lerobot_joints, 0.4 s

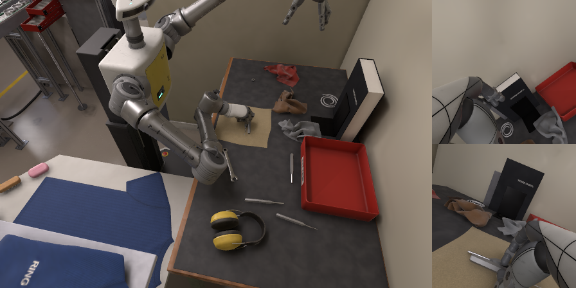R joints 64 35 -93 133 0 -96 118, 521 27 934, 33 25 -91, 94 -2 34, 1, tips 18 38 122, 19 61 123, 7 49 68, -11 46 61. L joints 116 44 -63 83 84 -99 64, 673 56 1408, 0 0 -100, -100 0 0, 104, tips 9 10 133, 25 -112 135, 7 -113 135, -11 -113 131. Torso joints 717. Base. Camera 561 -837 1820, -14 61 -78, 98 21 -1
{"right_j1.pos": 63.8, "right_j2.pos": 34.7, "right_j3.pos": -93.0, "right_j4.pos": 132.7, "right_j5.pos": -0.3, "right_j6.pos": -96.0, "right_j7.pos": 118.1, "right_grip.pos": 1, "right_thumb_x.pos": 17.6, "right_thumb_y.pos": 37.7, "right_thumb_z.pos": 122.0, "right_index_x.pos": 19.0, "right_index_y.pos": 61.4, "right_index_z.pos": 123.4, "right_middle_x.pos": 7.2, "right_middle_y.pos": 48.9, "right_middle_z.pos": 67.9, "right_ring_x.pos": -10.8, "right_ring_y.pos": 46.5, "right_ring_z.pos": 60.5, "left_j1.pos": 115.7, "left_j2.pos": 44.1, "left_j3.pos": -62.6, "left_j4.pos": 83.3, "left_j5.pos": 84.1, "left_j6.pos": -98.8, "left_j7.pos": 63.8, "left_grip.pos": 100, "left_thumb_x.pos": 8.8, "left_thumb_y.pos": 10.0, "left_thumb_z.pos": 133.1, "left_index_x.pos": 24.9, "left_index_y.pos": -112.5, "left_index_z.pos": 134.8, "left_middle_x.pos": 6.5, "left_middle_y.pos": -112.6, "left_middle_z.pos": 135.3, "left_ring_x.pos": -11.3, "left_ring_y.pos": -113.3, "left_ring_z.pos": 131.3, "t1.pos": 716.7, "forward.pos": 0.0, "left.pos": 0.0, "turn_left.pos": 0.0}

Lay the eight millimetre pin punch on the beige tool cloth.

{"right_j1.pos": 63.8, "right_j2.pos": 34.7, "right_j3.pos": -93.0, "right_j4.pos": 132.8, "right_j5.pos": -0.3, "right_j6.pos": -96.0, "right_j7.pos": 118.1, "right_grip.pos": 9, "right_thumb_x.pos": 16.6, "right_thumb_y.pos": 32.8, "right_thumb_z.pos": 121.9, "right_index_x.pos": 18.0, "right_index_y.pos": 69.0, "right_index_z.pos": 123.4, "right_middle_x.pos": 7.2, "right_middle_y.pos": 46.9, "right_middle_z.pos": 75.9, "right_ring_x.pos": -10.8, "right_ring_y.pos": 43.5, "right_ring_z.pos": 67.5, "left_j1.pos": 115.7, "left_j2.pos": 44.1, "left_j3.pos": -62.6, "left_j4.pos": 83.3, "left_j5.pos": 84.1, "left_j6.pos": -98.8, "left_j7.pos": 63.8, "left_grip.pos": 100, "left_thumb_x.pos": 8.8, "left_thumb_y.pos": 10.0, "left_thumb_z.pos": 133.1, "left_index_x.pos": 24.9, "left_index_y.pos": -112.5, "left_index_z.pos": 134.8, "left_middle_x.pos": 6.5, "left_middle_y.pos": -112.6, "left_middle_z.pos": 135.3, "left_ring_x.pos": -11.3, "left_ring_y.pos": -113.3, "left_ring_z.pos": 131.3, "t1.pos": 716.7, "forward.pos": 0.1, "left.pos": 0.0, "turn_left.pos": 0.0}
